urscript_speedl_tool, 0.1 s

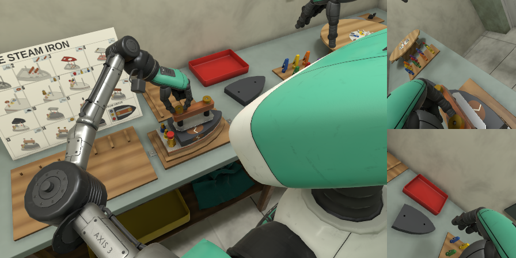R 319 352 651, 0 100 0, -45 0 89, 96, tips 15 -12 123, 21 106 124, 4 106 125, -13 107 122, -28 104 102. L -51 505 532, 5 100 2, -97 5 -24, 10, tips 16 -28 125, 15 -64 125, 6 -43 73, -10 -40 65, -22 -39 58. Base. Camera 655, -1 75 67, 100 2 0

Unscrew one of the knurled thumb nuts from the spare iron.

speedl(in_tool([0.000, 0.000, 0.000, 0.00, 0.00, 0.00]), a=5) # right
rq_move(0) # right
set_thumb([0.000, 0.000, 0.000]) # right
set_index([0.000, 0.000, 0.000]) # right
set_middle([0.000, 0.000, 0.000]) # right
set_ring([0.000, 0.000, 0.000]) # right
set_little([0.000, 0.000, 0.000]) # right
speedl(in_tool([0.000, 0.000, 0.000, -0.01, -0.03, -0.57]), a=5) # left
rq_move(255) # left
set_thumb([0.000, 0.000, 0.000]) # left
set_index([0.000, 0.000, 0.000]) # left
set_middle([0.000, -0.002, -0.013]) # left
set_ring([0.000, 0.000, 0.000]) # left
set_little([0.005, -0.005, -0.013]) # left
set_base([0.000, 0.000, 0.00])
